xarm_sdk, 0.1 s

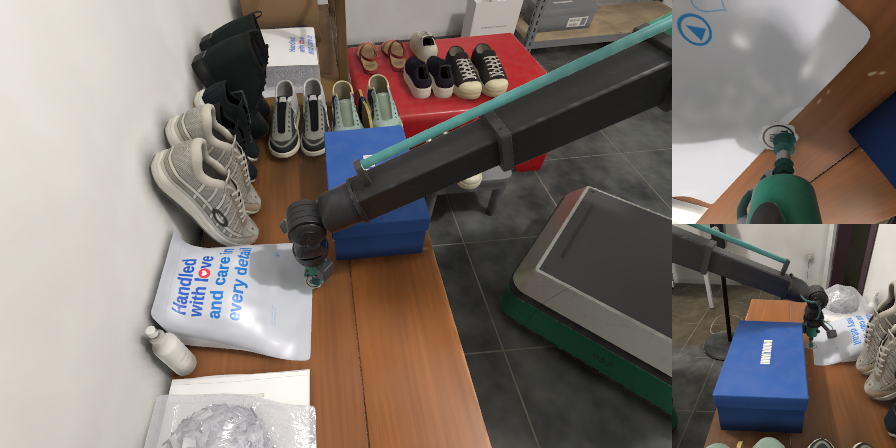R 580 653 416, -1 0 -100, 6 -100 0, 0. Camera 238 917 1101, 46 -46 -76, -75 -66 -6
arm.set_servo_cartesian([580.4, 652.8, 415.6, -180.0, 0.3, 3.6])
arm.set_gripper_position(0)

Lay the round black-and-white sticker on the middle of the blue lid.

arm.set_servo_cartesian([577.0, 649.0, 415.5, -180.0, 0.3, 3.6])
